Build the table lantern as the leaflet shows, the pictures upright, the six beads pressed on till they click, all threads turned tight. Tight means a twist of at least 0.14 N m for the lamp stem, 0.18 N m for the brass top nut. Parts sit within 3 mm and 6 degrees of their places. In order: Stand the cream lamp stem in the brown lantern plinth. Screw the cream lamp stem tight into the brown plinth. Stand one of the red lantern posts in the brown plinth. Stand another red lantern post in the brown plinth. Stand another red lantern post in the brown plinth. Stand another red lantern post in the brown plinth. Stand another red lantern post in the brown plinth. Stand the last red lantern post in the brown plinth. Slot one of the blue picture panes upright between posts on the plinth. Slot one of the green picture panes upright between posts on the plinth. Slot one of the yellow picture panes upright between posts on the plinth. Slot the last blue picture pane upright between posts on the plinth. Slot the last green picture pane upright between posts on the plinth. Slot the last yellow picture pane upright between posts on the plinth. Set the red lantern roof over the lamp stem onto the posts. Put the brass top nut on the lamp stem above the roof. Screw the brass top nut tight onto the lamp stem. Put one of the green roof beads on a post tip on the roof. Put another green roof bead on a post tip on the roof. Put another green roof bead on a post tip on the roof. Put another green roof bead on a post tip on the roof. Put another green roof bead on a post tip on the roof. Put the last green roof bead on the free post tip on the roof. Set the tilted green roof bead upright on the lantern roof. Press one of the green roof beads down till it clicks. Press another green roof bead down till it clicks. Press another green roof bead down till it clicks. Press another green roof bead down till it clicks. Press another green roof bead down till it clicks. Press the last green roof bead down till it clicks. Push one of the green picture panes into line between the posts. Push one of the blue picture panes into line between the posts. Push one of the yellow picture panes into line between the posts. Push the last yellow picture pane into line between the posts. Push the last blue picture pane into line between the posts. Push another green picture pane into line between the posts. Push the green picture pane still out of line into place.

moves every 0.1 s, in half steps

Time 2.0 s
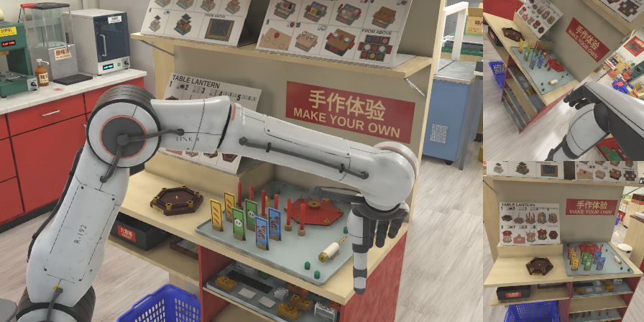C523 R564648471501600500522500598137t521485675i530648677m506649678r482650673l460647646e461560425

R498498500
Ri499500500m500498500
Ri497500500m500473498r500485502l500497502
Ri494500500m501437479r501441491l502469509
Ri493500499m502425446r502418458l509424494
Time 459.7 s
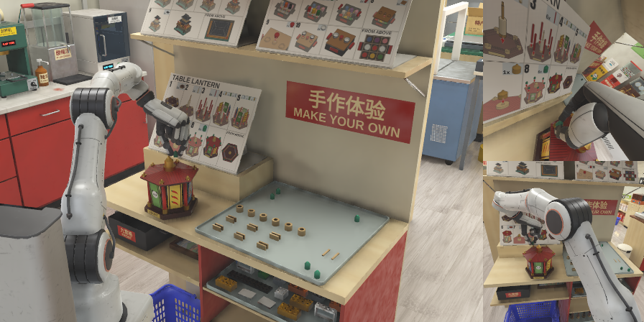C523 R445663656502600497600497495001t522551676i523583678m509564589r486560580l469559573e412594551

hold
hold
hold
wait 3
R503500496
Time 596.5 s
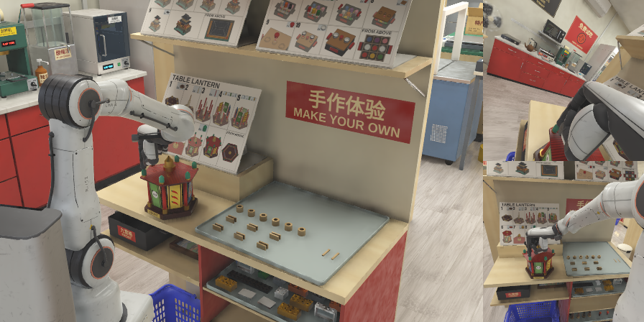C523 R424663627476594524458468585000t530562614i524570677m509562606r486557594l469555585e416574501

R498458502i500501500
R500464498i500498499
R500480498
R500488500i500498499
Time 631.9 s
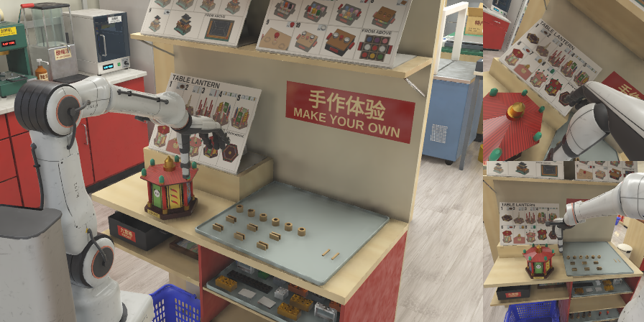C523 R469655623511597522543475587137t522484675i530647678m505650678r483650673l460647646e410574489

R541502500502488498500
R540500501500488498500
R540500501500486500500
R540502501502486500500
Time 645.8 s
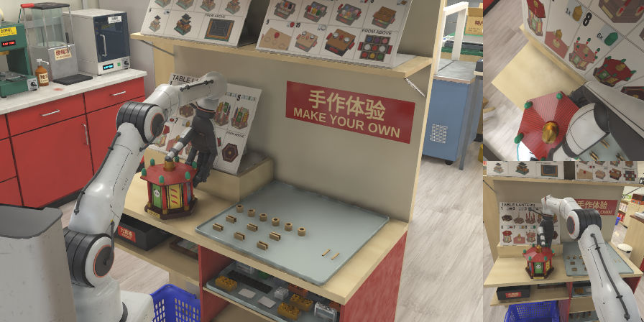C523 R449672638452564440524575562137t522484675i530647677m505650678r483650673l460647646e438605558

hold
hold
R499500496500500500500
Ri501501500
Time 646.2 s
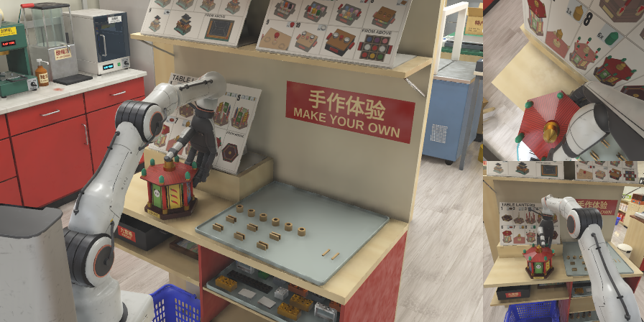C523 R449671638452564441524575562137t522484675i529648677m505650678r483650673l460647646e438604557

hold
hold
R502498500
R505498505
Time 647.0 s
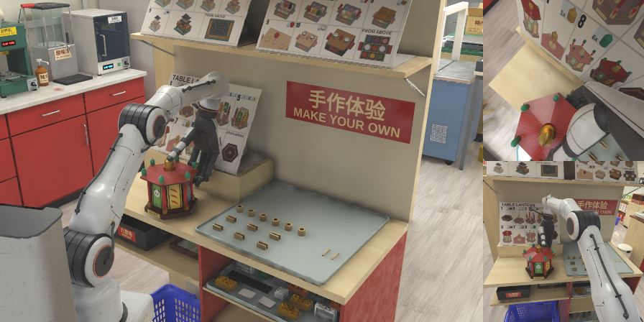C523 R451672640450565442525575562137t522484675i530649677m505650678r483650673l460647646e439606558

R528500481516520503500
R529504473518526503500
R525506466520530504500
R518506461520530504500
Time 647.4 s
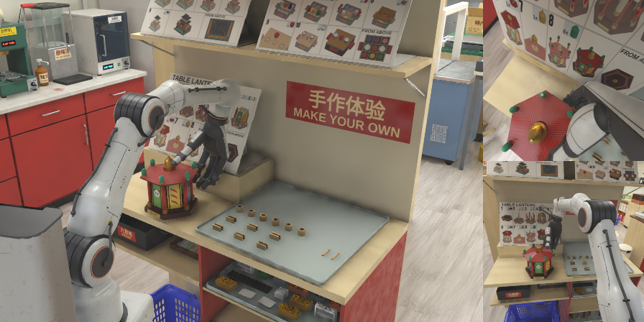C523 R457673636439569461534568565137t522484675i530649677m505650678r483650673l460647646e440595546

R512504456520530502500
R509502451520532502500
R505498450520530502500
R503494450520530502500
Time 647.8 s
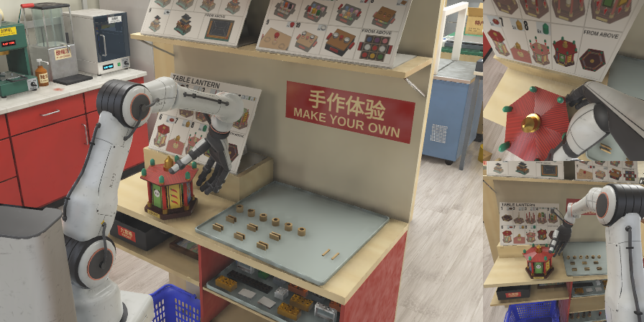C523 R459674627431571487548559565137t522484675i530649677m505650678r483650673l460647646e435583528

R499490451518528501500
R496488455516526503500
R498488465512518502500
R502490478506510501500
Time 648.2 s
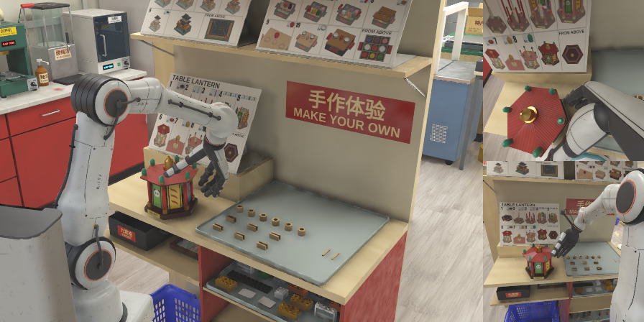C523 R459672619429570509559551562137t522484675i530649677m505650678r483650673l460647646e427576513

R510492490505498497500
R522496494507490493500
R536498494510480490500
R546500494513474486500
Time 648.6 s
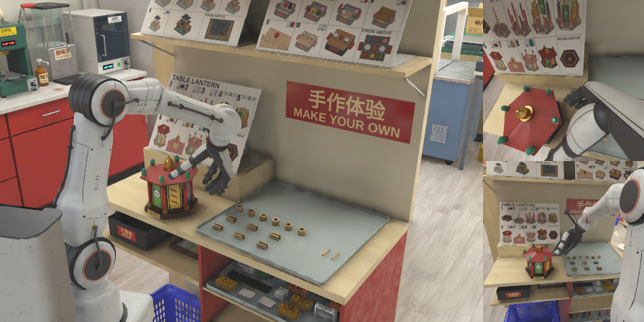C523 R463671618432572509557545569137t522484675i530649677m505650678r483650673l460647646e428576513

R554498494517472485500
R554498492517472485500
R556498492517472485500
R556500494517472485500
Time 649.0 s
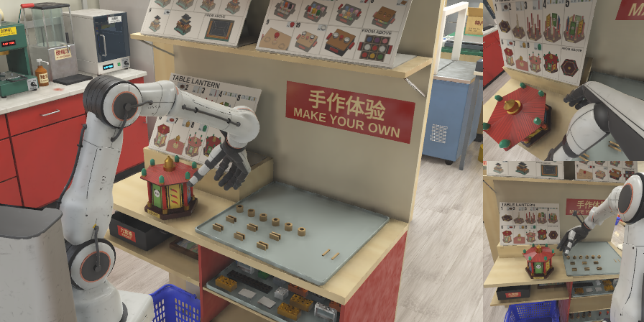C523 R476672616439579504544529585137t522484675i530649677m505650678r483650673l460647646e434579516

R554500494517472485500
R552498495517472485500
R553498498517472483500
R553500502517472483500
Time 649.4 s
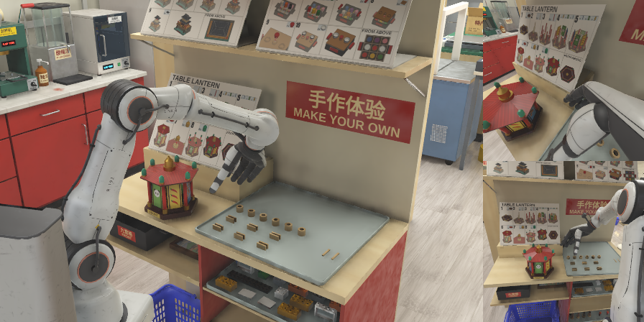C523 R489672616449586502526513596137t522484675i530649677m505650678r483650673l460647646e442582519

R552500506517472485500
R551500508517472485500
R549500509517472485500
R548498513517472485500
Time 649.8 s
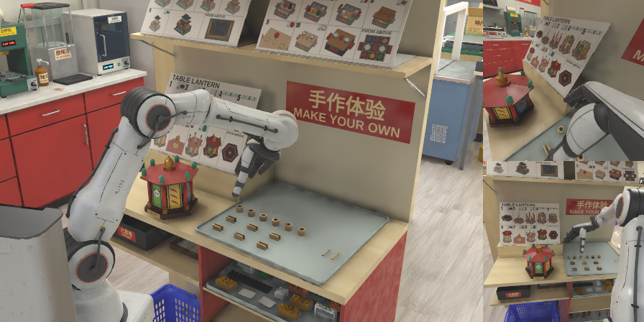C523 R501673618459591503504498600137t522484675i530649677m505650678r483650673l460647646e451588523

R550498515517472483500
R547500519517472483500
R547500521517472485500
R547500523517474485500
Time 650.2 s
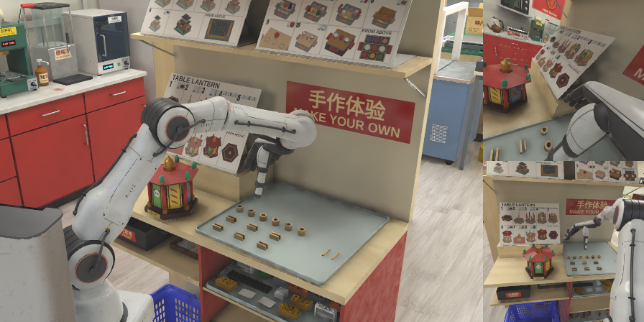C523 R513673623470595507481486597137t522484675i530649677m505650678r483650673l460647646e461596529

R547502523517474485500
R546504525517472485500
R546512525517472485500
R546522525517472483500
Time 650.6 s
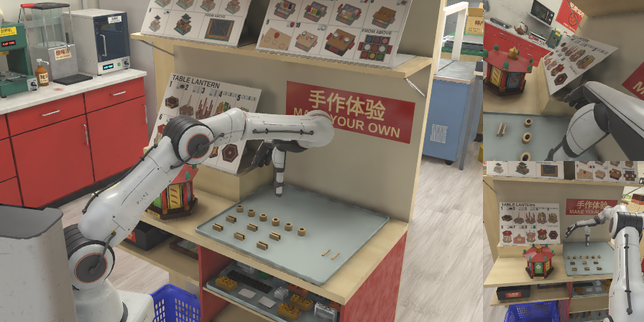C523 R524674629479597514458478588137t522484675i530649677m505650678r483650673l460647646e472609535

R541544522517476485500
R533562518514480488500
R518560512507488493500
R504542503
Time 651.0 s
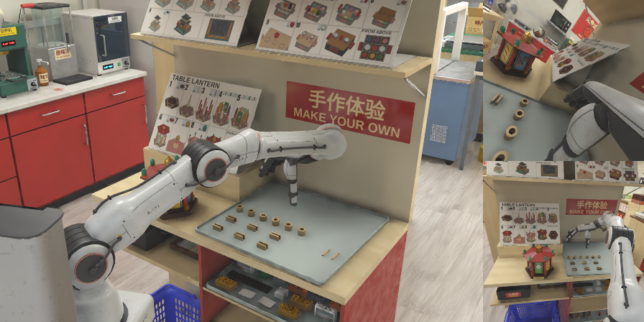C523 R532686633484597520443474578137t522484675i530649677m505650678r483650673l460647646e480626540

R498520500
R498506498
hold
hold
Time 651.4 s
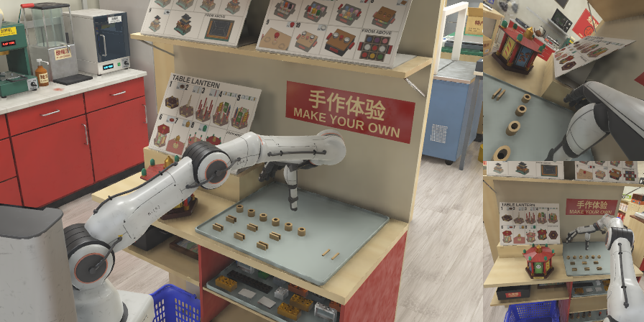C523 R532689633485597521443475578137t522484675i530649677m505650678r483650673l460647646e480626540

hold
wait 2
R496496501
hold
hold
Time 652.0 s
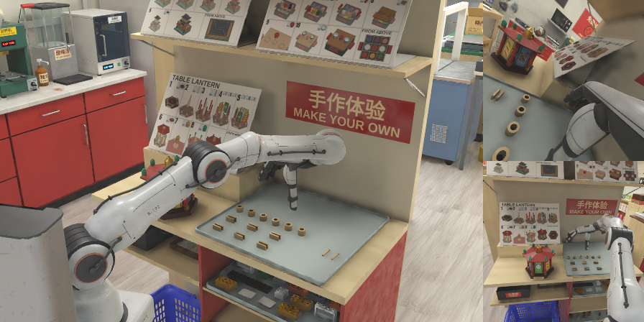C523 R532689634485597520443475578137t522484675i530649677m505650678r483650673l460647646e480626540

R496498497
hold
hold
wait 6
R490480490
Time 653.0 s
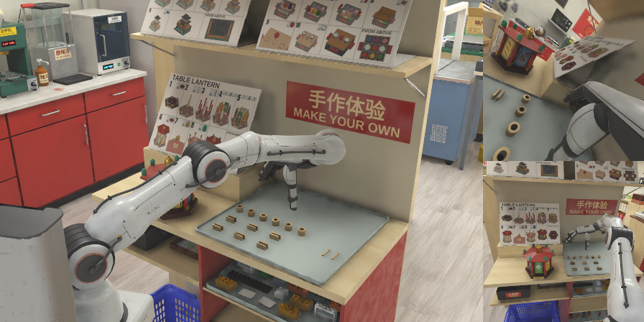C523 R532689634485597520443475578137t522484675i530649677m505650678r483650673l460647646e480625540

R482462478
R470438466500502500500
R457430457498506500500
R447432457496514497500
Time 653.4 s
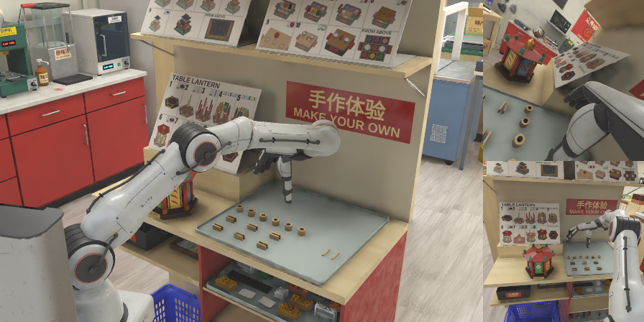C523 R526678627486597521445475580137t522484675i530649677m505650678r483650673l460647646e472609534

R444446463493520497500
R439454466490524498500
R433462469488530498500
R428468470489532496500
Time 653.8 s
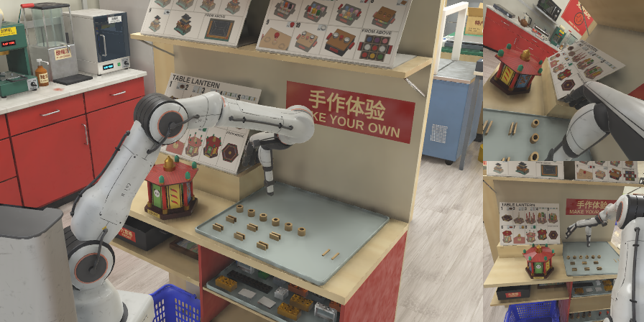C523 R513668619492598517461481590137t522484675i530649677m505650678r483650673l460647646e454589523

R430472473489532496500
R432474473489534496500
R433474475489534496500
R433474475489534496500
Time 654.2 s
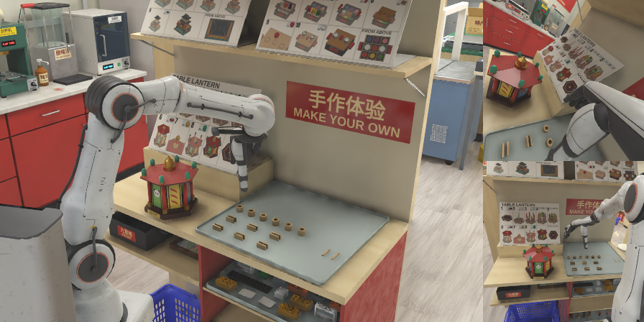C523 R499663613499599510487490599137t522484675i530649677m505650678r483650673l460647646e432577511

R433476475489532496500
R433476477489534496500
R433476477489534496500
R433476475489532496500
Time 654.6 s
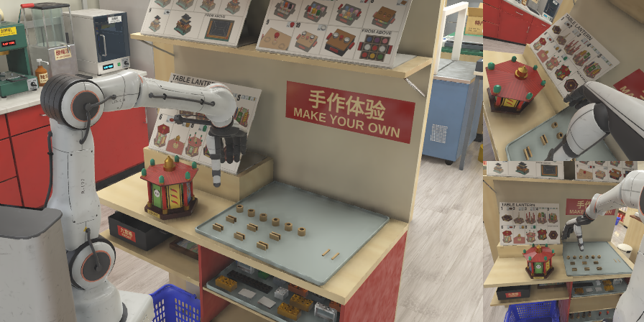C523 R484658608503600502513498599137t522484675i530649677m505650678r483650673l460647646e416573498

R433476477489534496500
R433478479489534496500
R434480482488534498500
R434482484490534498500
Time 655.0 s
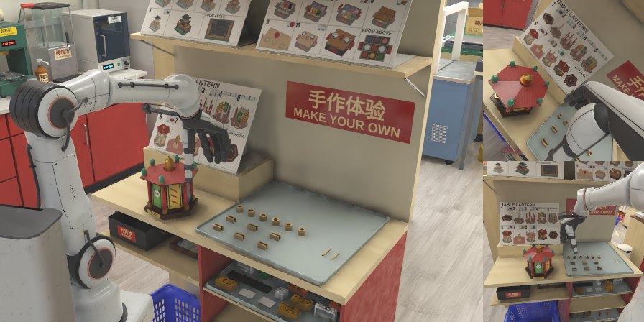C523 R470653603506600493539504592137t522484675i530649677m505650678r483650673l460647646e407574486

R431484487491534496500
R427484490490536498500
R428486495490534498500
R425490496490536498500
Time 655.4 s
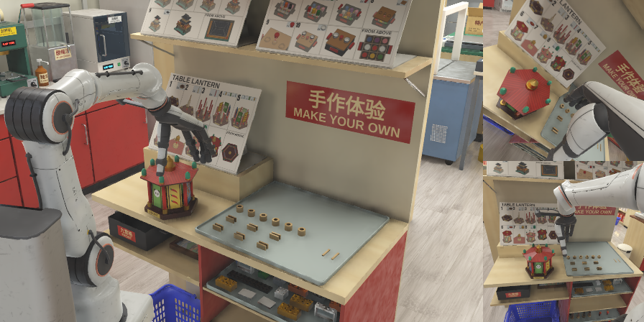C523 R454650600506599487562507578137t522484675i530649677m505650678r483650673l460647646e409575480

R423492500492536499500
R420494505494536499500
R415498510494536499500
R412502516496536499500
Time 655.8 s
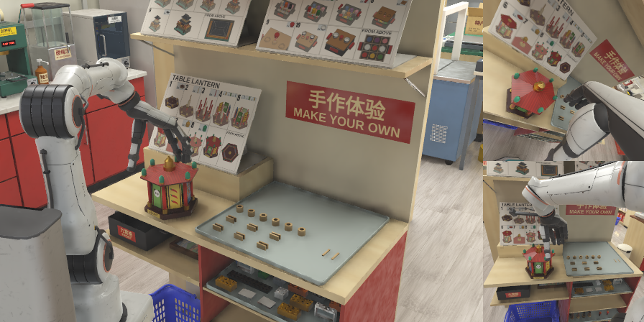C523 R437648601504599484582506557137t522484675i530649677m505650678r483650673l460647646e413574486

R408506521496538501500
R409510528498536502500
R404516535500536500500
R403520539502534500500
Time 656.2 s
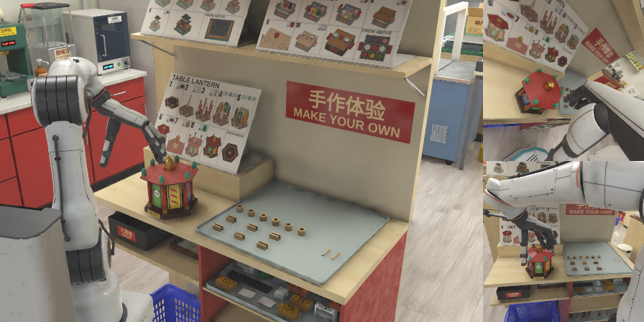C523 R416650607501599484595504532137t522484675i530649677m505650678r483650673l460647646e411574502

R406524545504532501500
R408526548506530501500
R407528550508530501500
R407528550508530501500
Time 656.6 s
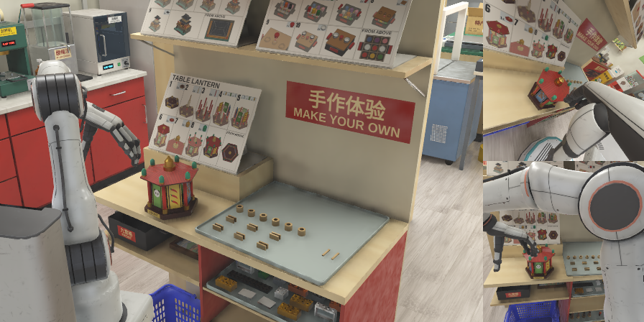C523 R396655618500600490600501509137t522484675i530649677m505650678r483650673l460647646e402578521

R411526550508530500500
R411532550508530500500
R419546550508528501500
R434562547508524501500
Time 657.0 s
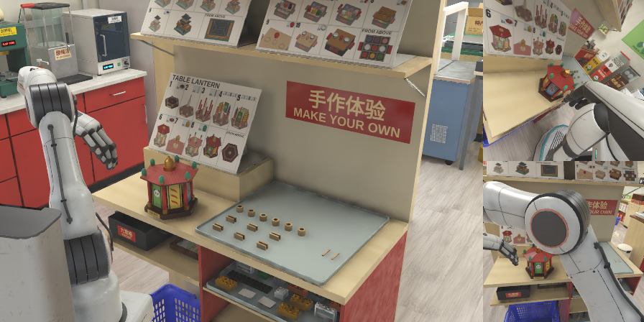C523 R376662630501600497599499486137t522484675i530649677m505650678r483650673l460647646e389589540

R456578539506516503500
R479578527504510503500
R495562515
R501538506
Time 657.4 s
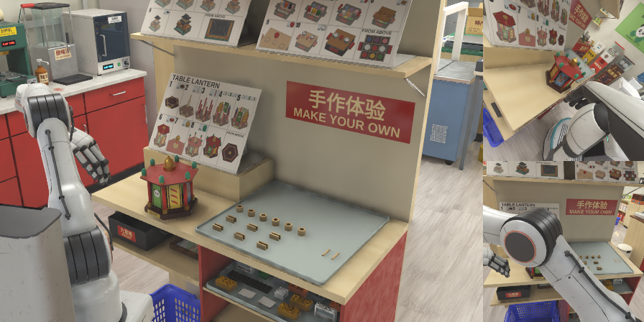C523 R370677637501600500598499478137t522484675i530649677m505650678r483650673l460647646e384598549

R504520501
hold
R502500498
hold
